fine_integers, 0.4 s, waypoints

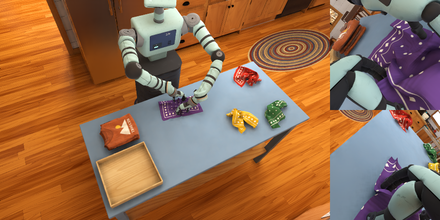R 384 -1 852, 0 1 -100, 22 98 1, 47, tips 12 8 104, 18 67 105, 3 69 105. L 487 -24 853, 0 -1 -100, 21 98 -1, 51, tips 13 -6 104, 18 -69 105, 4 -70 105. Base. Camera 1184 -519 2098, -50 26 -82, 42 91 3
38354,-108,85244,-3434,-31223,-137,4716,1173,798,10423,1755,6689,10531,341,6860,10485,48704,-2398,85269,3333,31180,-138,5094,1262,-560,10437,1782,-6852,10550,356,-6976,10491,0,0,0

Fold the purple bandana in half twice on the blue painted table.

38467,-115,85001,-3430,-31209,-124,2656,1294,1398,10415,1755,6389,10531,341,6360,10485,48715,-2347,84943,3339,31208,-108,3087,1352,-2072,10366,1781,-6161,10451,356,-6625,10427,0,-10,-1
